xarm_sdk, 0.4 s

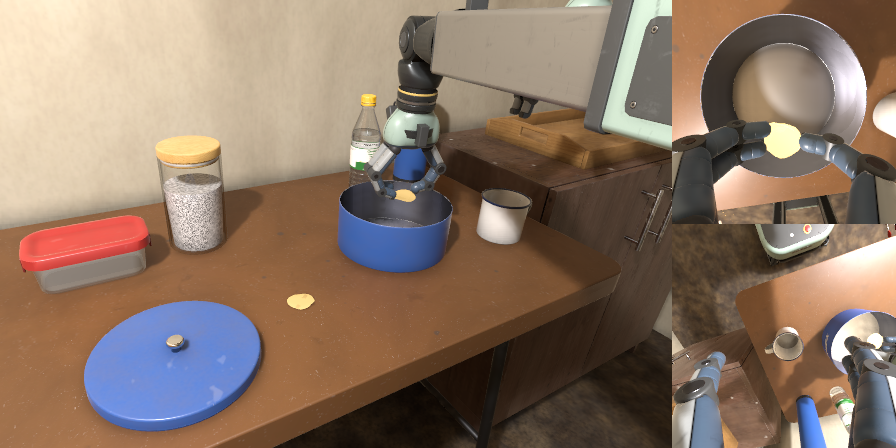R 597 -224 266, 0 0 -100, 25 97 0, 126, tips 0 -75 146, 12 74 147, -12 74 147. L 712 -23 108, 7 -2 -100, -23 -97 0, 29, tips 0 24 129, 12 -20 130, -12 -25 131. Camera 163 434 412, 76 -46 -46, -50 -87 4
right.set_servo_cartesian([597.1, -224.2, 265.5, -180.0, -0.2, 165.3])
right.set_gripper_position(850)
right.move_thumb(0.0, -74.9, 145.6)
right.move_index(11.5, 73.6, 146.7)
right.move_middle(-11.5, 73.6, 146.7)
left.set_servo_cartesian([711.9, -23.4, 107.6, -180.0, -3.9, -13.5])
left.set_gripper_position(195)
left.move_thumb(0.0, 23.5, 129.4)
left.move_index(11.5, -20.3, 129.6)
left.move_middle(-11.5, -24.7, 131.2)

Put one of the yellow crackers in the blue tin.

right.set_servo_cartesian([597.1, -223.9, 265.6, -180.0, -0.2, 165.3])
left.set_servo_cartesian([711.2, -24.2, 27.7, -180.0, -3.9, -13.5])
left.set_gripper_position(91)
left.move_thumb(0.0, 20.8, 127.9)
left.move_index(11.5, -20.5, 129.5)
left.move_middle(-11.5, -19.4, 128.8)
